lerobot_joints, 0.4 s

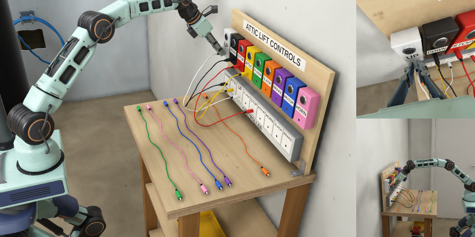R joints -28 44 -7 49 -12 52 28, 774 260 217, 62 0 -78, 1 -100 0, 12. Torso joints 269. Base. Camera 159 -1032 823, 27 79 -55, 95 -32 0
{"j1.pos": -27.7, "j2.pos": 44.1, "j3.pos": -7.4, "j4.pos": 48.7, "j5.pos": -11.8, "j6.pos": 52.3, "j7.pos": 27.8, "grip.pos": 9, "t1.pos": 268.9, "forward.pos": 0.0, "left.pos": 0.0, "turn_left.pos": 0.0}

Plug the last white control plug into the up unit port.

{"j1.pos": -27.6, "j2.pos": 44.2, "j3.pos": -7.3, "j4.pos": 48.4, "j5.pos": -11.7, "j6.pos": 52.8, "j7.pos": 27.7, "grip.pos": 18, "t1.pos": 269.0, "forward.pos": -0.4, "left.pos": -0.1, "turn_left.pos": 0.0}
